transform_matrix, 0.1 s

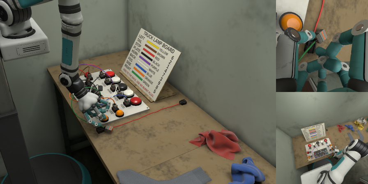R 299 -347 63, 39 -43 -81, -55 -82 17, 29, tips 0 -36 148, 25 -10 108, -4 -5 134, -14 20 146, 20 6 93. Base. Camera -78 -1348 894, 42 73 -54, 87 -49 1
matrix: 0.736 -0.551 0.394 0.299 -0.382 -0.818 -0.430 -0.347 0.559 0.166 -0.812 0.063; gripper: 0.029; thumb: 0.000 -0.036 0.148; index: 0.025 -0.010 0.108; middle: -0.004 -0.005 0.134; ring: -0.014 0.020 0.146; little: 0.020 0.006 0.093
base: 0.000 0.000 0.000

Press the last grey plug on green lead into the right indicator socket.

matrix: 0.732 -0.548 0.405 0.307 -0.379 -0.821 -0.427 -0.356 0.566 0.159 -0.809 0.046; gripper: 0.028; thumb: 0.000 -0.034 0.147; little: 0.019 0.007 0.094
